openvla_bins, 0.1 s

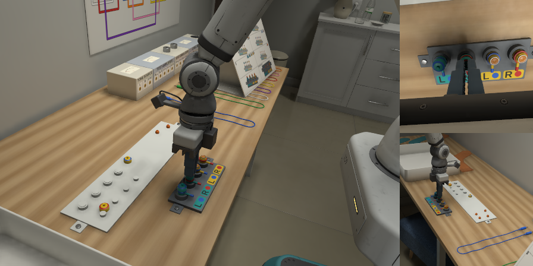R -21 81 652, -10 85 53, 37 -46 81, 4. Base. Camera 464, 10 -85 -52

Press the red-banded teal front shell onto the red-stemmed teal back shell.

128 130 129 128 128 128 0 128 128 128
